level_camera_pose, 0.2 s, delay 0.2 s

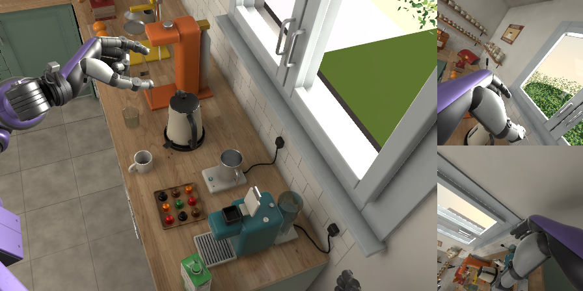R 273 855 255, -47 15 87, 88 21 43, 168, tips 26 -18 216, 37 182 218, 7 183 219, -22 184 213, -49 181 180. L -173 772 894, 94 27 20, 19 9 -98, 75, tips 26 -7 218, 26 -141 219, 11 -76 130, -17 -71 116, -37 -68 105. Camera 1334, 5 79 61, 100 -7 0
R568714314453515587588521543168t500500500i500500500m500500500r500500500l500500500 L457693473594527520519509402075t500500500i500500500m500500500r500500500l500500500

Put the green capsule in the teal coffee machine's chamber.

L465716471590543508505509401052t500482500i500512500
